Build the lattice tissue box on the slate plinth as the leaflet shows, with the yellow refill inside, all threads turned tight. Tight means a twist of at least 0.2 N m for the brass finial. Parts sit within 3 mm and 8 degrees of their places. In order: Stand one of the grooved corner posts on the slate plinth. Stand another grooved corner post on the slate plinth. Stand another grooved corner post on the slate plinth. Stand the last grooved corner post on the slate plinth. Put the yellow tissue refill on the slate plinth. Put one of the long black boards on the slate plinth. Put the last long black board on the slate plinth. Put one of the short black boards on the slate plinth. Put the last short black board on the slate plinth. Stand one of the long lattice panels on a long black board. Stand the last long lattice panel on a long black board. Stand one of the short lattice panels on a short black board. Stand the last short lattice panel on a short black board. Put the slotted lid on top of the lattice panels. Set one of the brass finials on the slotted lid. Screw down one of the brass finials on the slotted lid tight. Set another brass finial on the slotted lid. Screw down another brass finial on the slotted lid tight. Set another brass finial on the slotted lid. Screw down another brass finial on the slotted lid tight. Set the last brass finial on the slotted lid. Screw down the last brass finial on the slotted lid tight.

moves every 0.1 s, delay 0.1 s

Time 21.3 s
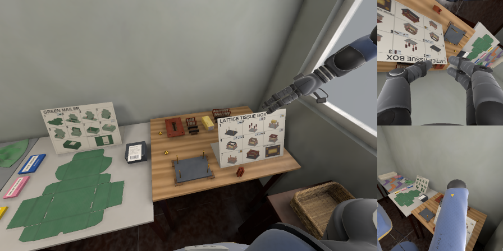C544 R593593375444582511429459443036t500470677i515528678m485528678e696546274 E487543

R482519491500494496500e497508515
R483518491499494496500e497506515
R483518490500494496500e497505513
R484517490500494496500e497505512
R485515490500494496500
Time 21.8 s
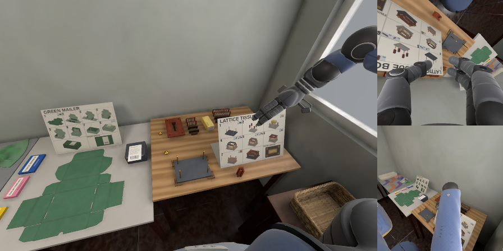C544 R584605370449586504433464435036t500470677i515528678m485528678e694550283 E487543

R485514490500494496500
R486514490500494496500
R487513490501494496500
R487512489501494496500
R489511490501494495500e497499510
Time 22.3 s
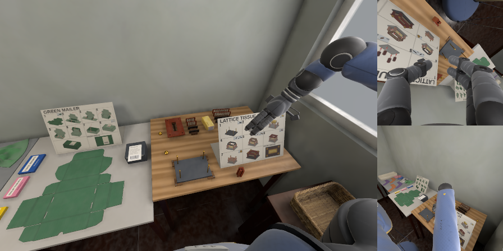C544 R577614365456590499439469427036t500470677i515528678m485528678e692553292 E487543

R490511490501494495500
R490511489501494495500
R491510490501494495500
R493508491501494496500
R494508491501494496500
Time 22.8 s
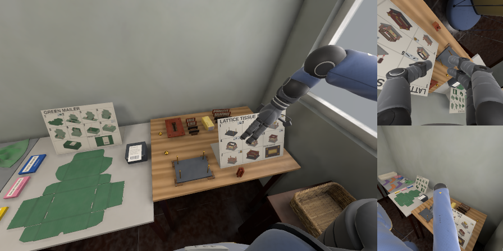C544 R572621360464593497445476420036t500470677i515528678m485528678e689555300 E487543

R495507490501495495500
R495506491501495495500
R496506492501495495500
R498506492501495495500
R498505491501495496500
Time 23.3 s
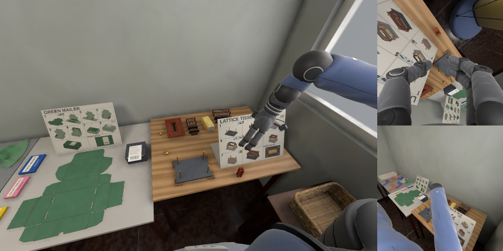C544 R570626356472596495451482414036t500470677i515528678m485528678e686557307 E487543

R498504492501495496500
R499504492501495495500e498479504
R500503493501496495500e499463501
R501502492502495495500e497464501
R503502490502494494500e497467502
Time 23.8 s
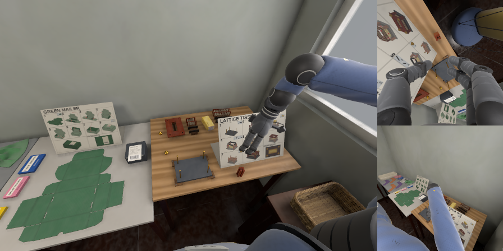C544 R570628353479598495457486411036t500470677i515528678m485528678e684550311 E487543

R504504489502494494500e496472502
R504504490502494494500e498480502
R505503492502495494500e497486503
R503502494501496495500e498493504
R502501495501497496500e500496502
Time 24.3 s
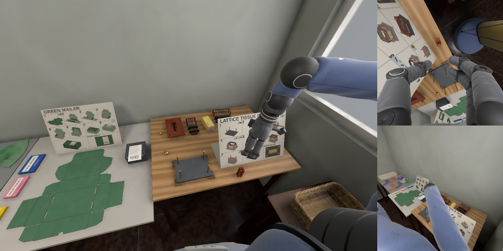C544 R572631349488599497464492407036t500470677i515528678m485528678e682539313 E487543

R502500495501497497500e499495500
R502500495501497497500e500497500
R502500496501498497500e500497500
R502500496500498497500e501497500
R502500496501498498500e499498498
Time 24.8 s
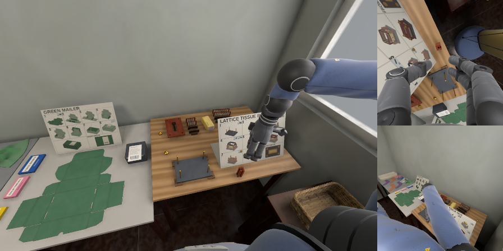C544 R574632348494600498469496405036t500470677i515528678m485528678e680536316 E487543

R502500497501498498500e500499498
R502499497500498498500e500500499
R501499497500499498500e502497498
R501499497501499498500
hold
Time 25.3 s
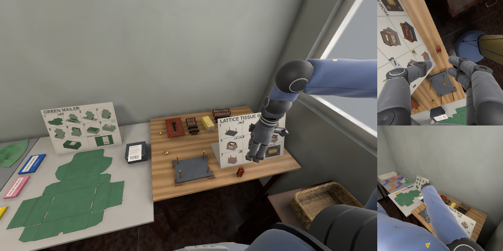C544 R576632346498600498472498404036t500470677i515528678m485528678e679533317 E487543

R500499497500499499500
R501499497500499499500
hold
hold
hold
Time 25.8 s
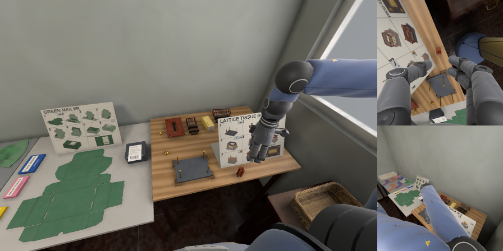C544 R577632346499600499474499404036t500470677i515528678m485528678e678532317 E487543

hold
E497502
E486510
E473518
E471519
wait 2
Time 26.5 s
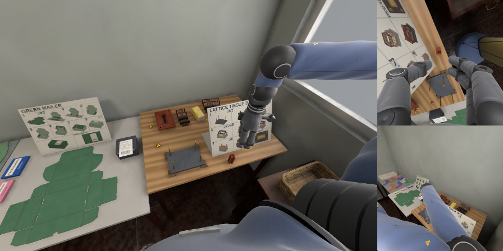C548 R565631353499600499483499401036t500470677i515528678m485528678e669531335 E482547

hold
hold
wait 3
R497504500501501499500t500501500
R495511502501503499500
R494520503501504500500e496504505
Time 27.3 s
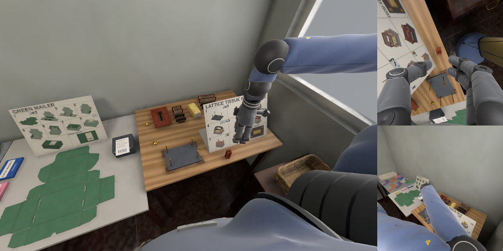C548 R562632355500600499485499401036t500470677i515528678m485528678e666531339 E481548

R495529503501504500500
R497538502501503500500
R498542500501502500500
R499540499e499516505
R500534498
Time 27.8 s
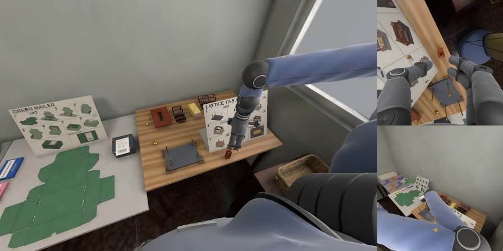C548 R560650357501600500479500402035t500471677i515528678m485528678e661535346 E481548

R500524498
R499515499
R499507499
hold
hold
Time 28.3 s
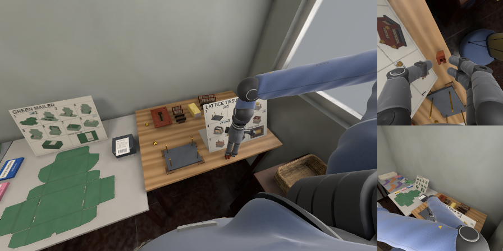C548 R560663357501600500478501402035t500471677i515528678m485528678e659540349 E481548

hold
hold
hold
hold
R498503499500501500500
R497508500500502500500
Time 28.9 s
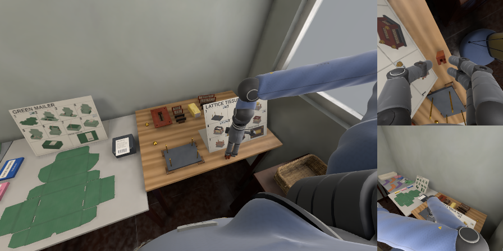C548 R560663357501600501478501402035t500471677i515528678m485528678e659540348 E481548

R497512500
R497515499500501501500
R498514499
R500510498500500500500e501504499
R500504498e501499499
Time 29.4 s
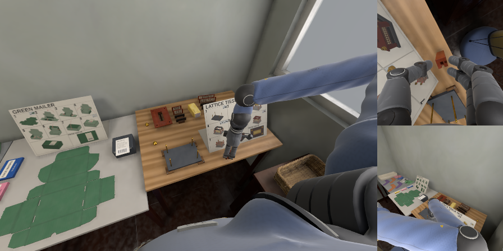C548 R559671357500600500476500403035t500471677i515528678m485528678e658543350 E481548

Re503500497
hold
hold
R499499499t500504500i500496500m500496500
Rt500505500i500495500m500495500
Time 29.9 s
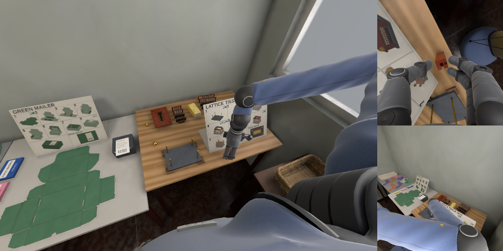C548 R559672357500600500476500403035t500471677i515528678m485528678e657543351 E481548

Rt500505500i500495500m500495500
Rt500505500i500495500m500495500
Rt500505500i500495500m500495500
Rt500505500i500495500m500495500
Rt500505500i500495500m500495500
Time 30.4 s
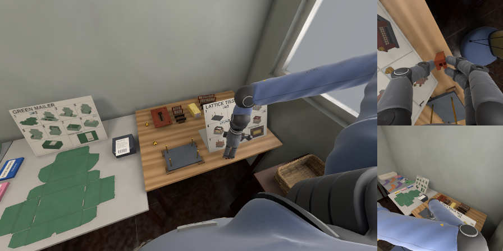C548 R559672357500600500476500403020t500479677i515521678m485521678e657543351 E481548

Rt500499500i500499500m500495500
Rt500499500i500500499m500495500
Rm500495500
Rm500495500
Rm500495500
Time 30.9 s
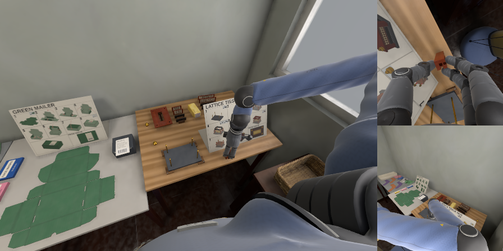C548 R559672357500600500476500403016t500479677i515521678m485514678e657543351 E481548

Rm500495500
Rt500502500m500499500
Rt500513495i500491497m500493496
Rt500523490i500483494m500485492
Rt500529485i500476490m500480489
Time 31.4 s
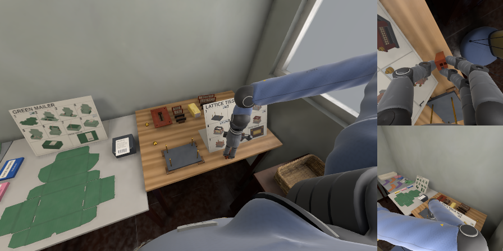C548 R559672357500600500476500403009t500483676i515521678m485507676e657543351 E481548

Rt500525487i500474489m500485492
Rt500519491i500474490m500495499
Rt500515494i500476491m500501502
hold
R499497499t500515493m500501501
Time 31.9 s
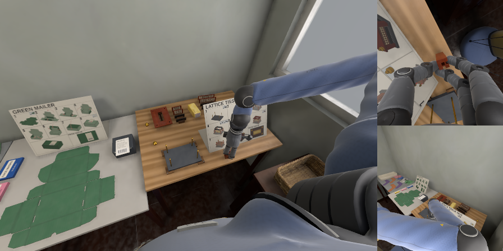C548 R559672357500600500476500403002t500486675i515523678m485498673e657543351 E481548

R499492499
R498486499
R492479500
R483474502500499500500i500475490m500501501
R471472506
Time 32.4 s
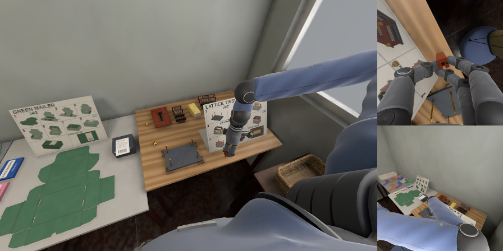C548 R557665357500600500476500403002t500486675i515523678m485499673e657541351 E481548

R460472508500498500500t500517492i500474489e467478527
R454472509500496499500t500518491i500473488m500499500e458475532
R453471508499495499500m500499500e458476529
R452472508499493500500i500472488m500501500e459479525
R453474509500492501500t500520490i500471487m500499500e459480521
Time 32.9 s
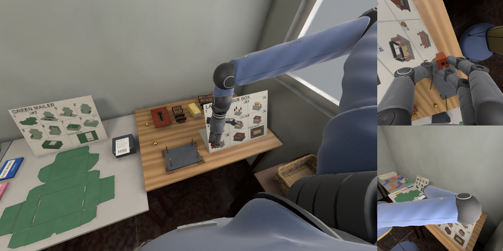C548 R535650362501600500483500401002t500486675i515523678m485498674e637528366 E481548

R454479513500493501500e459484519
R456485519500494500500m500500501e462489518
R462491520500496500500e468492514
R469495518500498501500
R478497513500499501500t500521489i500470486m500499499
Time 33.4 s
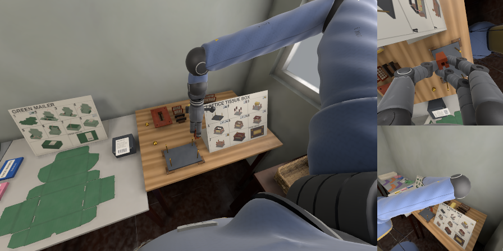C548 R512641371501600500494500400002t500486675i515523678m485498674e613518377 E481548

R486498507
R493498503t500522488i500468485
Rt500522489m500499500
hold
hold
hold
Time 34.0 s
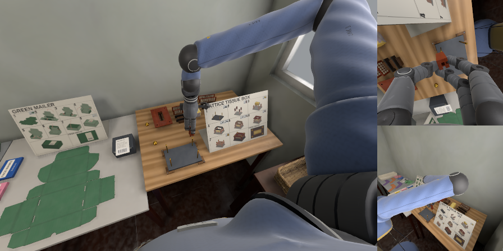C548 R506641375500600500495500400002t500486675i515522678m485498673e607518380 E481548

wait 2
R501503499496498498500m500500501
R503507501493497496500
R502508501495498496500
R500507499
R500505498
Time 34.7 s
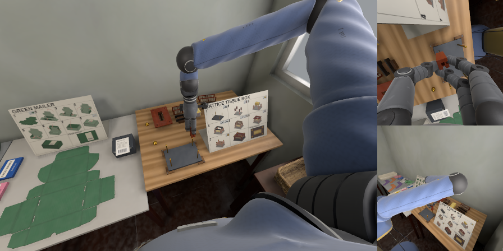C548 R507644375505600493498493400002t500486675i515522678m485498674e604519381 E481548

R500504498i500467484m500501501
R500504498
R499504499
R500503500
R501504499t500523488i500466483
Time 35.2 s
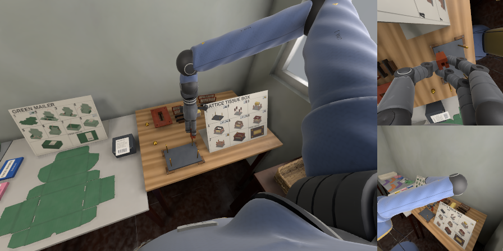C548 R507647375505600493498493400002t500486675i515522678m485498674e603521382 E481548

R500504500
R498504500
R497505498i500468484e498501501
R497505496
R500505496
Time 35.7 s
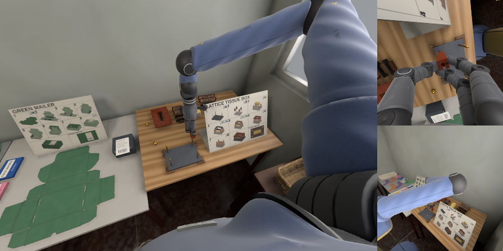C548 R507647376505600493498493400001t500487674i515523677m485499674e602521382 E481548

R502505496
R503506498
R502506500t500521489i500466484
R500507499t500523488i500473491m500489493
R499509498
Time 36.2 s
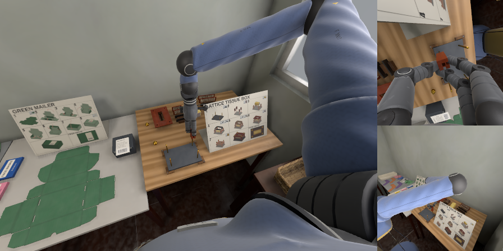C548 R508647376505600493498493400001t500487674i515523677m485499674e603521382 E481548

hold
hold
hold
hold
R499498498
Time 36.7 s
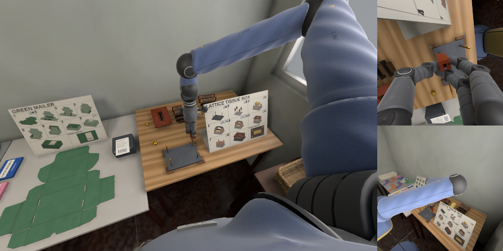C548 R508650375505600493498493400000t500488673i515525679m485498673e602522382 E481548

Ri500470489
hold
R499498498
hold
hold
R499499499
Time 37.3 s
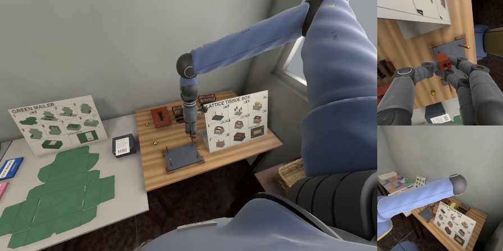C548 R507650375505600493498493400000t500488673i515525679m485498673e602522382 E481548

hold
R499496499
R499492499
R499490498
R499489498t500521489i500470487
R499491498
hold
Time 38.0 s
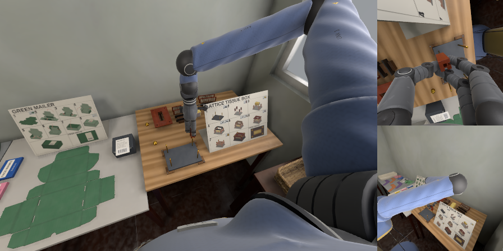C548 R507646375505600493498493400000t500488673i515524679m485498673e603520382 E481548

hold
hold
R500499499
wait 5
R499499499
hold
hold
R499503500497499498500
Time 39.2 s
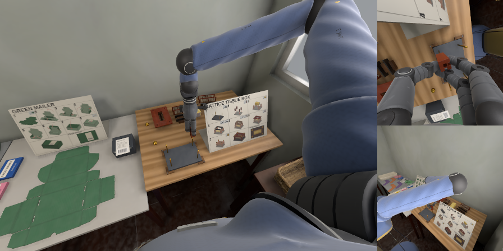C548 R507645375505600493498493400000t500488673i515524679m485498673e603520382 E481548

R498507501494499497500
R498507501
R499505500
R500504498t500521490i500469487
R500503498
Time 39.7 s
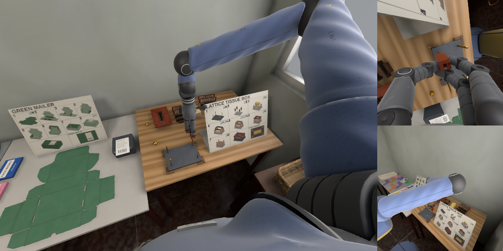C548 R507649375507599487498487401000t500488673i515524679m485498673e600522383 E481548

R501502499
R501502500
R499501500
R497500500
R497500498
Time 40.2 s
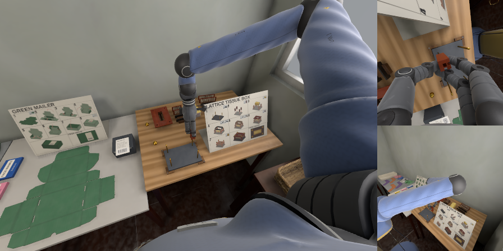C548 R507651376507599487498488401000t500488674i515524679m485498673e600524383 E481548

R497500496
R499500496
R502500497
R502500499
R501500500
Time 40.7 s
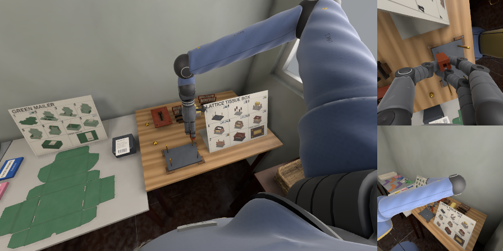C548 R507651375507599488498488401000t500488674i515524679m485497673e600524384 E481548

R499501499e498499500
R498502499i500468486m500490495e497501501
hold
hold
hold
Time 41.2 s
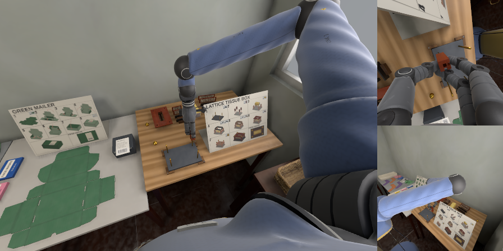C548 R507653376507599487498488401000t500488674i515524679m485497673e599524384 E481548

hold
R499505498501499500500
R499513498501499501500
R499521498501499501500
R500525499
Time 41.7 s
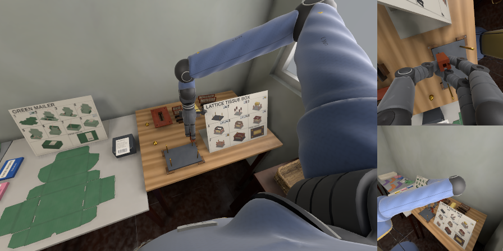C548 R507657376507599488499488401000t500488674i515524679m485497673e599527384 E481548

R500526498e497516503
R499523499e497514503
R499517498e498513502
R499510498e500509501
R500504498e502505500
